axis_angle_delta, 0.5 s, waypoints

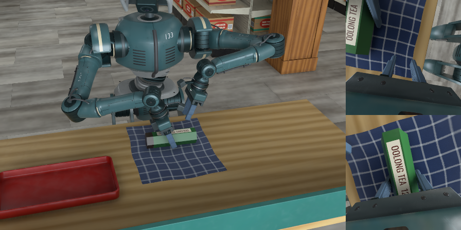R 422 2 24, 0 35 -94, 100 -2 0, 60. L 300 95 54, 0 -34 -94, -100 1 0, 38. Base. Camera 1722 -319 944, -83 21 -52, 24 97 1

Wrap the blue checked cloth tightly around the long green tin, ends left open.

right position: 0.0 0.0 -0.4; rotation: -0.92 0.39 0.06 0.5; gripper: 8.2
left position: 0.0 0.0 0.0; rotation: 0.25 -0.37 -0.89 0.2
base: 0.0 0.0 0.0
